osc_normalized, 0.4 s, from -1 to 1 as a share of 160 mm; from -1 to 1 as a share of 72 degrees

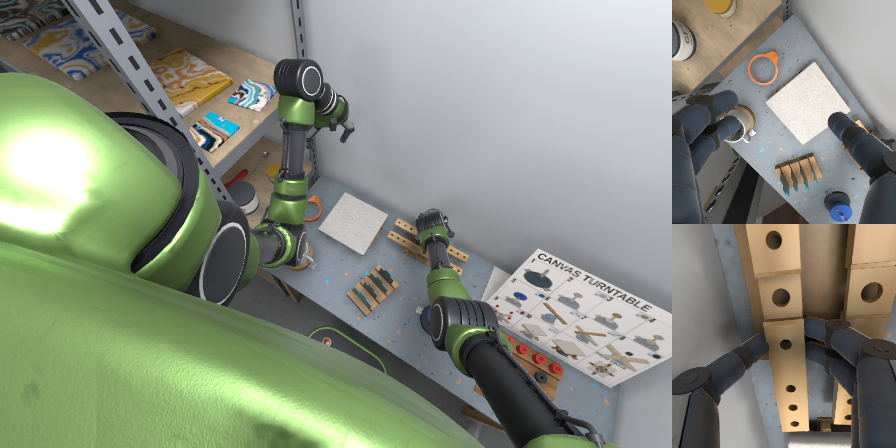R 637 -7 38, 8 0 -100, -100 0 -8, 25, tips 0 -20 145, 12 22 147, -12 22 146. L 545 352 410, 11 17 -98, 71 -71 -4, 74, tips 0 46 145, 12 -45 147, -12 -45 147. Base. Camera 89 36 978, 39 25 -89, 53 -85 0

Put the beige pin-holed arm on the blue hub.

[-0.182, -0.094, 0.249, 0.000, 0.000, 0.000, 0.85, 0.000, 0.008, -0.006, 0.000, -0.019, -0.003, 0.000, -0.019, -0.004, 0.000, 0.000, 0.000, 0.000, 0.000, 0.000, -0.17, 0.000, 0.000, 0.000, 0.000, 0.000, 0.000, 0.000, 0.000, 0.000, 0.000, 0.000, 0.000]
